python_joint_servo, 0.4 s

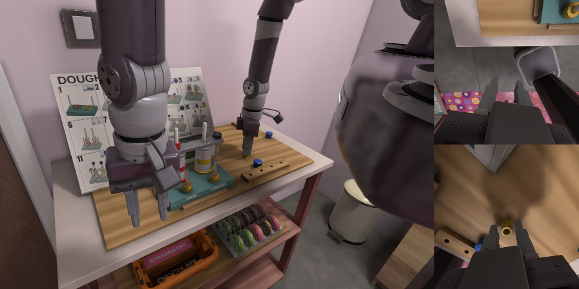R joints 16 59 41 76 1 5 -44, 391 -286 43, 0 0 -100, 45 -89 0, 32. L joints 0 31 49 95 -1 4 -35, 367 190 151, 1 0 -100, -60 -80 -1, 33. Torso joints 889. Base. Camera 148 371 438, 42 -76 -49, -85 -52 7
right.servo_j([0.286, 1.024, 0.709, 1.330, 0.009, 0.079, -0.766])
right.gripper.move(0.032)
left.servo_j([0.003, 0.545, 0.852, 1.657, -0.024, 0.077, -0.619])
left.gripper.move(0.033)
torso.move(0.889)
base.move(0.000, 0.000, 0.000)

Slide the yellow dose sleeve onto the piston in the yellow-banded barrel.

right.servo_j([0.285, 1.041, 0.708, 1.316, 0.009, 0.072, -0.765])
